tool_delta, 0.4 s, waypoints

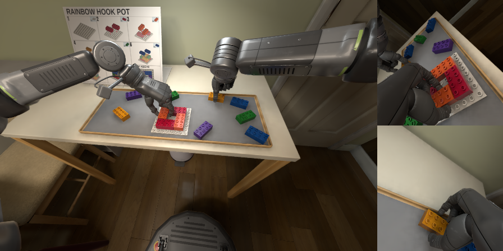R 107 350 424, 0 100 0, 31 0 95, 25, tips 15 19 124, 15 75 126, 6 44 74, -10 41 66, -21 39 60. L -100 347 321, 2 100 4, -99 1 11, 18, tips 15 -24 124, 15 -69 125, 7 -45 62, -10 -43 56, -22 -42 51. Base. Head 6 39. Camera 1199, -2 80 61, 100 3 0

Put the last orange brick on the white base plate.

R500500500500500500501t500500500i500500500m500500500l500500499 L500500491500500500506t500504500i500495500m500501505r500501504l501501502 B500500500 E500500
